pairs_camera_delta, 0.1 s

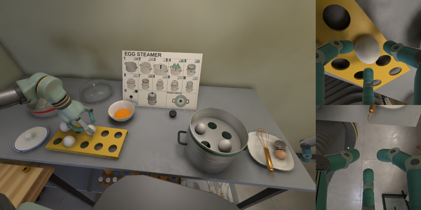R 412 148 354, 0 72 69, 85 36 -38, 30, tips 0 -23 146, 20 12 146, -20 12 146. L -314 99 625, 24 67 70, 28 -74 61, 51, tips 0 33 146, 29 -17 147, -29 -17 147. Base. Head 14 44. Camera 570, 0 -72 -70

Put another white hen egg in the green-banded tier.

R: position x=+0 y=+0 z=+0 rotation rx=+0.1 ry=+0.0 rz=+0.0 grip=+1 thumb thumb_x=+0 thumb_y=+0 thumb_z=+0 index index_x=+0 index_y=+0 index_z=+0 middle middle_x=+0 middle_y=+0 middle_z=+0 | L: position x=+1 y=+8 z=+8 rotation rx=+0.2 ry=+0.0 rz=+0.0 grip=+1 thumb thumb_x=+0 thumb_y=+0 thumb_z=+1 index index_x=+0 index_y=+0 index_z=+0 middle middle_x=+0 middle_y=+0 middle_z=+0 | base forward=+0 left=+0 turn_left=+0.0
